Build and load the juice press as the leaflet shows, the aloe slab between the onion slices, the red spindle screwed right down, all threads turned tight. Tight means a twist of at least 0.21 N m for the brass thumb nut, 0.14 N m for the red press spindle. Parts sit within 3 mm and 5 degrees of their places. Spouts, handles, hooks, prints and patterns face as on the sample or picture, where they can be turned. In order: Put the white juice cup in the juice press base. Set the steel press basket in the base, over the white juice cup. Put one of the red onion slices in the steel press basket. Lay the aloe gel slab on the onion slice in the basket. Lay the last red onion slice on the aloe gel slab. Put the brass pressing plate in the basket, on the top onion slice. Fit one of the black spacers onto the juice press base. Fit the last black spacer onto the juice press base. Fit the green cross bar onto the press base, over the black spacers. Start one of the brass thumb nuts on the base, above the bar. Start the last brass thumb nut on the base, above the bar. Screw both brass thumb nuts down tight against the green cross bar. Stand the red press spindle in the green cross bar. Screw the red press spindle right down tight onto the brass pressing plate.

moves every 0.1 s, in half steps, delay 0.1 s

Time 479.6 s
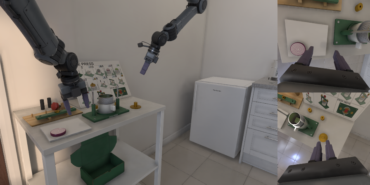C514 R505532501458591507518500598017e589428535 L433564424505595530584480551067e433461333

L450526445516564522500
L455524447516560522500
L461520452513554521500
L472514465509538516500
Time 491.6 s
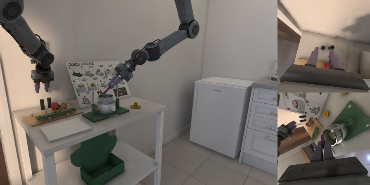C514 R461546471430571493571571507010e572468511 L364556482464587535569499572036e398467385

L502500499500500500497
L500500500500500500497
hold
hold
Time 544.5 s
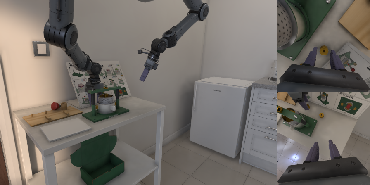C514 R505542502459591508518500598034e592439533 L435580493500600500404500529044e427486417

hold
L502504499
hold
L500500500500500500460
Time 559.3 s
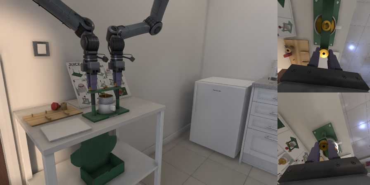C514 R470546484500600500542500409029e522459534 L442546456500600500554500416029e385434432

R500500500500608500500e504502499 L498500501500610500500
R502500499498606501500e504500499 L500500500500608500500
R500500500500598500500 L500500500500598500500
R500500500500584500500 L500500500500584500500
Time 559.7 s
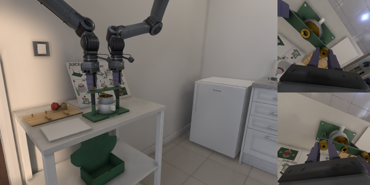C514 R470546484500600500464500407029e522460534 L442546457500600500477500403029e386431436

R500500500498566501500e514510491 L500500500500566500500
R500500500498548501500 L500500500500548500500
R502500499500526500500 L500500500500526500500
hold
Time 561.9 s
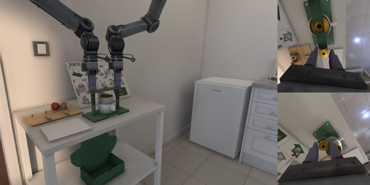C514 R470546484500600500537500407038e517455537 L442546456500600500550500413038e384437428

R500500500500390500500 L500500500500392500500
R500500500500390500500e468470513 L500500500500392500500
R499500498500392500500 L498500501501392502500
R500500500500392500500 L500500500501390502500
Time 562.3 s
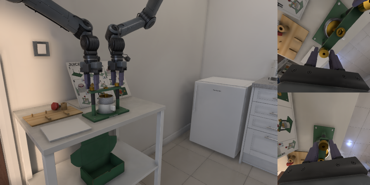C514 R470546484500600500593500464038e511449540 L442546457500600500597500477038e385444420

R502500499500392500500 L502500499500392500500
R500500500500392500500e464466506 L500500500500392500500
R498498501500392500500 L498500501500392500500
R498498501500392500500 L500500500500392500500
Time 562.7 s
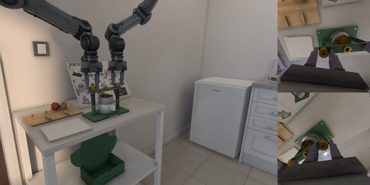C514 R470547484500600500590500544038e503442541 L442546457500600500583500556038e387451413

R502500499500392500500 L500500500500392500500
R502500499500392500500 L500500500500392500500
R498500501500392500500e476480497 L500500500500392500500e515522480
R500500500500390500500e494494500 L500502500500390500500e505508496
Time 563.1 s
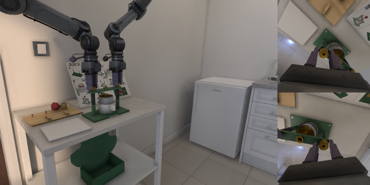C514 R470546484500600500529500596038e496436541 L442546457500600500516500599038e390457407

R502500499500392500500e496496499 L500500500500392500500e503502501
R500500500500392500500e498496501 L501500502500392500500e501500504
R498500501500392500500e503500501 L500500500500392500500e504504501
R500500500500392500500e503502501 L500500500500390500500e503502501
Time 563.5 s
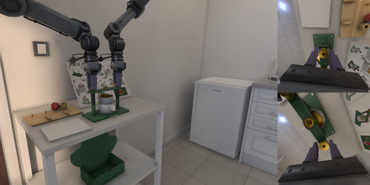C514 R470546484500600500450500586038e494434541 L442546456500600500438500579038e391458406

R500500500500390500500e501500502 L502500499500390500500e499498503
R500500500500390500500e500498500 L500500500500392500500e503500501
R500500500500392500500e493492498 L501500502500392500500e499498503
R500500500500394500500 L500500500500394500500
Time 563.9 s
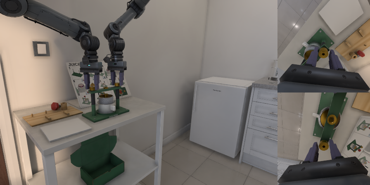C514 R470546484500600500402500521038e494434541 L442546457500600500400500508038e391459406

R500500500500402500500 L500500500500402500500e508512487
R500500500500414500500 L501500497500414500500
R500500500500434500500 L498500501500434500500
R500500500500454500500e464468487 L500500500500454500500
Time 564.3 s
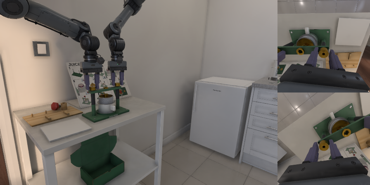C514 R470546484500600500413500450038e488429539 L442546457500600500421500439038e393461404

R500500500500476500500e465470484 L500500500500476500500
L500500500500492500500
hold
R500500500
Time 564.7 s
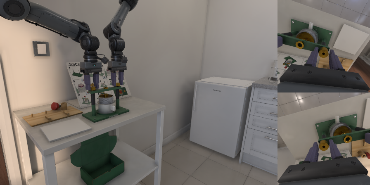C514 R470546484500600500426500433038e482424537 L442546457500600500436500423038e394462402

R500500500500500500462 L500500500500502500462
R500500500
L500500500500500500500
hold
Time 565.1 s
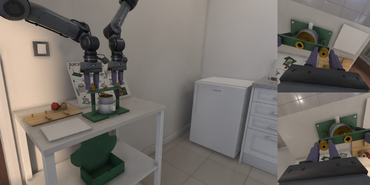C514 R470546484500600500426500433029e483424537 L442546456500600500436500423038e394462402

hold
hold
R500500500500502500500 L500500500500502500500
R500500500500518500500 L500500500500518500500
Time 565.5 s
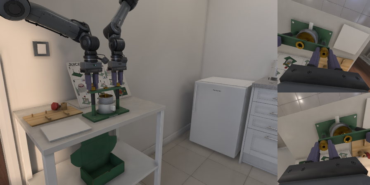C514 R470546484500600500426500433029e482424537 L442546457500600500436500423029e394462402

R500500500500536500500 L500500500500536500500
R500500500500558500500 L500500500500558500500
R500500500500576500500 L499500498500576500500
R500500500500592500500e551542519 L499500498500592500500e482478523
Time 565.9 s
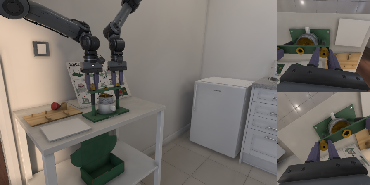C514 R470546484500600500408500461029e485427538 L442546457500600500414500449029e393461404

R500500500500602500500e563552519 L499500498500602500500
R500500500500606500500 L499500498500606500500
R500500500500608500500 L497500499500608500500
R500500500500610500500 L497500499500610500500
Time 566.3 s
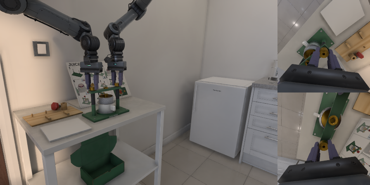C514 R470547484500600500407500537029e497437541 L442546457500600500403500523029e389456409

R502500499500608500500 L497500499500608500500e485470530
R502500499500608500500 L497500499500608500500
R502500499500608500500 L497500499500608500500
R502500499500608500500 L497500499500610500500
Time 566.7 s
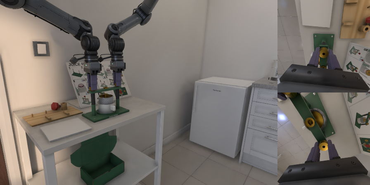C514 R470547484500600500464500593029e505444541 L442546457500600500451500587029e386450415

R502500499500608500500 L497500499500610500500e490466535
R502500499500608500500e523520494 L497500499500608500500
R502500499500608500500 L498500501500608500500
R502500499500608500500 L498500501500608500500
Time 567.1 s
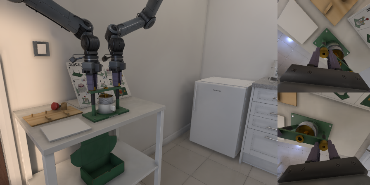C514 R470547484500600500543500590029e511450540 L442547457500600500531500595029e385443422

R502500499500608500500 L498500501500608500500
R501500497500608500500e523522488 L498500501500608500500e503462539
R501500497500608500500 L498500501500608500500e501472529
R501500497500608500500 L498500501500608500500e501484516
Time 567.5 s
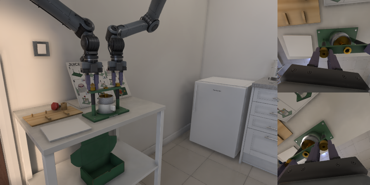C514 R470547484500600500595500530029e517455537 L442547456500600500590500543029e385436430

R501500497500608500500 L498500501500608500500e499494504
R501500497500608500500 L498500501500608500500e499500498
R501500497500608500500e512510492 L498500501500608500500e497500499
R499500498500610500500e501500502 L498500501500610500500e498498501
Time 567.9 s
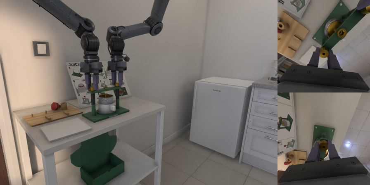C514 R470547484500600500587500450029e522460533 L442547456500600500593500463029e385435432

R499500498500608500500e496496506 L498500501500610500500e498498501
R499500498500608500500e501500502 L498500501500610500500e498498501
R499500498500610500500e499498503 L500500500500608500500e501498502
R499500498500608500500e504502499 L500500500500608500500
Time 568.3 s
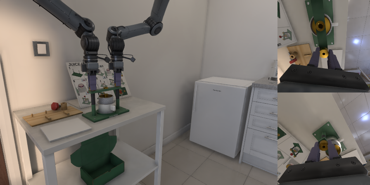C514 R470547484500600500522500403029e522460533 L442547457500600500536500407029e385434432

R499500498500606500500e502500499 L500500500500606500500
R500500500500598500500e504502499 L500500500500598500500
R500500500500586500500 L500500500500586500500
R500500500500566500500 L500500500500566500500
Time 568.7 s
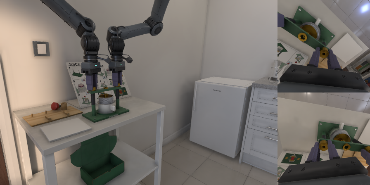C514 R470547484500600500449500414029e523460533 L442547457500600500461500408029e387429438

R500500500500546500500 L499500498500546500500
R500500500500526500500 L499500498500526500500
hold
hold
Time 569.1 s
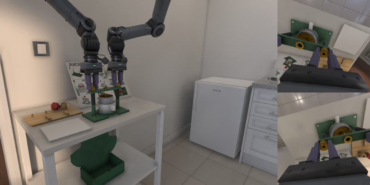C514 R470547484500600500426500433029e525463531 L442547457500600500436500423029e389426442

R500500500500500500510 L499500498500498500510
R500500500500500500509 L499500498500498500509
hold
hold
L500500500
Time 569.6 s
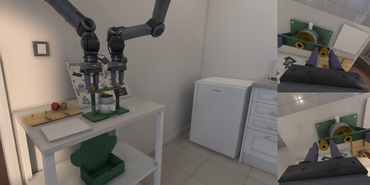C514 R470547484500600500426500433038e525463531 L442547456500600500436500423039e389425442

hold
R500500500500496500500 L501500502500498500500
R500500500500482500500 L500500500500482500500
R500500500500464500500 L500500500500464500500
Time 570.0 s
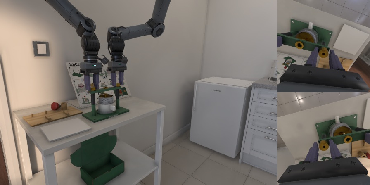C514 R470547484500600500428500431038e525463531 L442547457500600500438500422038e389426442

R499500498500442500500 L500500500500442500500
R500500500500424500500e480480517 L500500500500424500500
R498498501500408500500 L500500500500408500500
R498498501500398500500 L501500502500396500500
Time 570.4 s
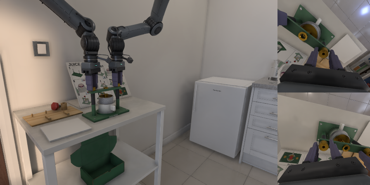C514 R470547484500600500468500405038e522460533 L442547457500600500481500402038e387430437

R500500500500392500500 L500500500500392500500
R502500499500392500500e475474519 L500500500500392500500
R500500500500392500500 L500500500500392500500
R500500500500392500500 L500500500500392500500
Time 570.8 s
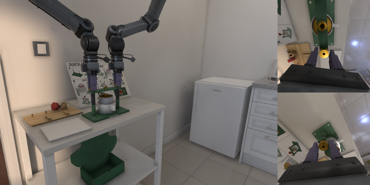C514 R470547484500600500547500412038e517455537 L442547457500600500559500419038e385437429

R500500500500392500500e471472514 L500500500500392500500
R500500500500392500500 L500500500500392500500
R500500500500392500500 L498500501501392502500
R500500500500392500500e467468509 L500500500501392502500
